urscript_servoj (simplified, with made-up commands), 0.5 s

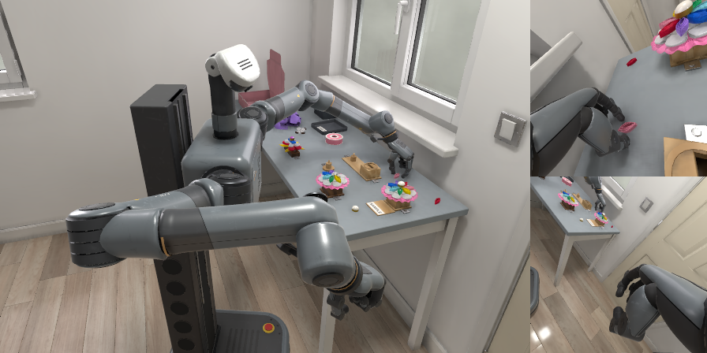R joints 90 147 -82 135 136 -64 -40, 343 -405 203, -1 0 -100, 74 67 -1, 8, tips 17 29 108, 25 63 109, 6 44 75, -13 40 67. L joints 80 76 -121 56 -7 41 103, 653 468 17, 0 0 -100, -87 50 0, 14, tips 17 -25 124, 25 -68 125, 6 -44 75, -13 -40 67. Torso joints 529. Base. Camera 235 -897 757, -8 87 -49, 100 8 -1
right: servoj([1.5705, 2.5586, -1.4282, 2.3537, 2.3654, -1.1237, -0.6900])
right: rq_move(235)
right: set_thumb([0.017, 0.029, 0.108])
right: set_index([0.025, 0.063, 0.109])
right: set_middle([0.006, 0.044, 0.075])
right: set_ring([-0.013, 0.040, 0.067])
left: servoj([1.4025, 1.3253, -2.1112, 0.9859, -0.1266, 0.7084, 1.7988])
left: rq_move(218)
left: set_thumb([0.017, -0.025, 0.124])
left: set_index([0.025, -0.068, 0.125])
left: set_middle([0.006, -0.044, 0.075])
left: set_ring([-0.013, -0.040, 0.067])
set_torso([0.529])
set_base([0.000, 0.000, 0.0000])

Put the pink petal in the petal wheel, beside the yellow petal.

right: servoj([1.5704, 2.5577, -1.4284, 2.3532, 2.3651, -1.1234, -0.6898])
right: set_index([0.026, 0.063, 0.109])
right: set_ring([-0.013, 0.040, 0.066])
left: servoj([1.4090, 1.3367, -2.1149, 1.0034, -0.1341, 0.6973, 1.8091])
left: rq_move(241)
left: set_thumb([0.017, -0.032, 0.124])
left: set_index([0.024, -0.060, 0.125])
